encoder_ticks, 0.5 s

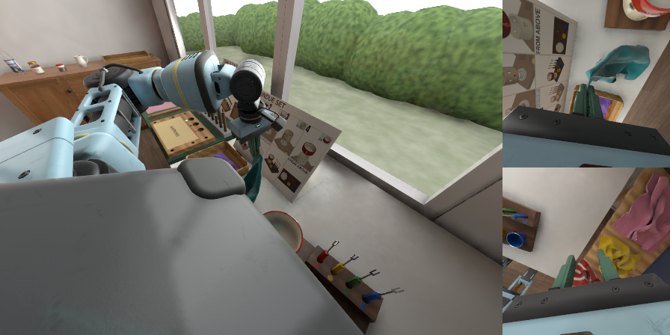R joints 131 57 -94 117 98 -93 14, 451 -266 259, 10 0 -99, 71 -70 7, 40. L joints 126 82 -94 126 92 -91 -46, 392 384 211, 10 0 -99, -99 0 -10, 2. Torso joints 429. Base. Head 54 46. Camera 149 65 549, 41 57 -72, 81 -58 0
3541,2701,983,3382,3163,996,2209,40,3484,2982,978,3485,3095,1013,1528,2,429,0,0,2048,2666,2570

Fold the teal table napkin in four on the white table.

3541,2701,983,3382,3163,996,2209,40,3554,2980,1078,3485,3178,928,1542,0,429,0,0,2048,2666,2569
